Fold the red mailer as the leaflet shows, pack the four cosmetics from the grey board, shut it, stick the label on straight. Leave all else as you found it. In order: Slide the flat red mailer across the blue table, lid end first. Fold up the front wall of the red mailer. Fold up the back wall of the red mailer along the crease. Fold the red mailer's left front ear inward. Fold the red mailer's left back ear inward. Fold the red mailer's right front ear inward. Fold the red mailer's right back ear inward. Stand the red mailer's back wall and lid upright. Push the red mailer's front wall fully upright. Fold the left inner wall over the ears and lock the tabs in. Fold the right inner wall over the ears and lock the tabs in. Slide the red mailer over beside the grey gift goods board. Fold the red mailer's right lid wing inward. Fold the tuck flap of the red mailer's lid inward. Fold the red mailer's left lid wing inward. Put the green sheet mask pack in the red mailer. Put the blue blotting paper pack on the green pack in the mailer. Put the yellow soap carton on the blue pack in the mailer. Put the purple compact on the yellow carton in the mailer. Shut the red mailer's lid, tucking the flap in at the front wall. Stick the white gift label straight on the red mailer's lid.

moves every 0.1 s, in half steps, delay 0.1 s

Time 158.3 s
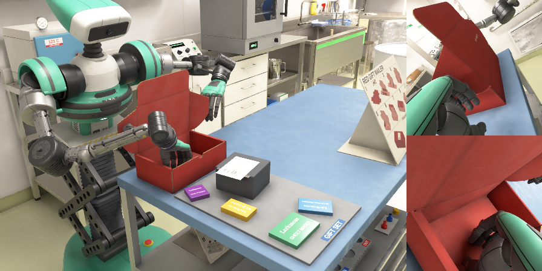C523 R472638508500600499529501596025t515526624i521565625m504567625r488567622l473570609e390612489 L500614564489597477541526587029t515476624i521431626m504431625r487430622l473428609e494593672

L502502444500540500500
L489500438500552500500
Ri501506501 L474498433500564500500
Rt501501501 L453496439501568498500e521506369
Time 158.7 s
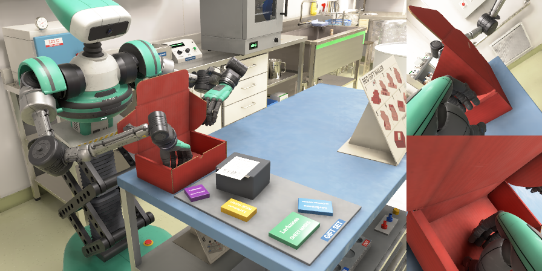C523 R472638508500600499529501596025t515526624i521565625m504567625r488567622l473570609e390612489 L501614555483596480561527574030t515476624i521431626m504431625r488430622l473428609e502607649

Ri501507501 L439494452501568498500e511494386
L425494476500566500500e501498408
L421496494500560500500m501499501e497498435
Rt500499500 L449500501500538500500m501500500e500494467
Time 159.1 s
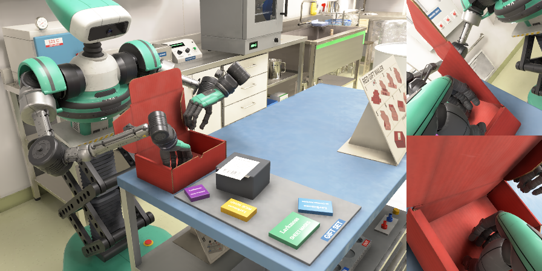C523 R472638507500600499529501596026t516528625i522570626m504567625r488567622l473570609e390612489 L488612544475597492592526530029t515476624i521432625m503430625r488430622l473428609e504607624

Ri499501500 L482500501i500497500m500501500
Rt499497500i499500500 L498500499
Ri499499500 Li500496500m500501500
Rt499497500 L503500497500498500500
